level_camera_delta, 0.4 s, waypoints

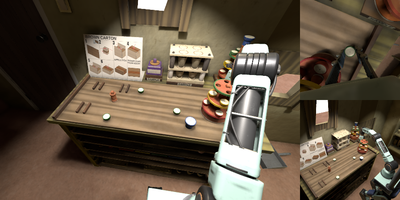R 466 554 587, 0 100 1, 90 0 43, 39. Base. Head 8 45. Camera 605, 0 71 71, 100 0 0

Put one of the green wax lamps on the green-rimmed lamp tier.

R522351463499490500490 E500500
